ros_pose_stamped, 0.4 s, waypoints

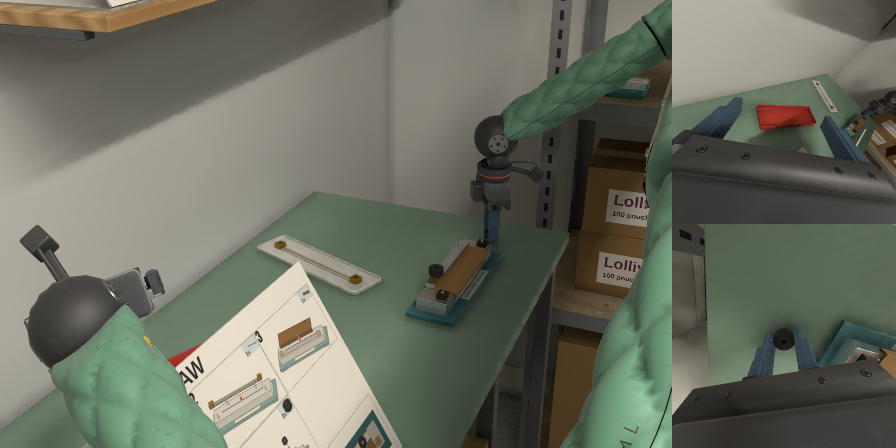R 520 -651 842, 0 0 -100, -49 87 0, 26. L 719 268 1129, 58 -72 -38, -70 -68 22, 110. Base. Camera 116 865 1584, 41 -81 -42, -90 -44 -3
right_pose: {position: {x: 0.5199, y: -0.6505, z: 0.8421}, orientation: {x: -0.254, y: 0.967, z: 0.002, w: 0.002}}
right_gripper: {position: 0.0265}
left_pose: {position: {x: 0.7190, y: 0.2682, z: 1.1286}, orientation: {x: 0.788, y: -0.267, z: 0.468, w: 0.298}}
left_gripper: {position: 0.1100}
base: {forward: 0.0000, left: 0.0000, turn_left: 0.000}

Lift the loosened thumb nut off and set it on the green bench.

right_pose: {position: {x: 0.5201, y: -0.6500, z: 0.8382}, orientation: {x: -0.254, y: 0.967, z: -0.001, w: 0.000}}
right_gripper: {position: 0.0415}
left_pose: {position: {x: 0.7187, y: 0.2686, z: 1.1287}, orientation: {x: 0.788, y: -0.267, z: 0.468, w: 0.299}}
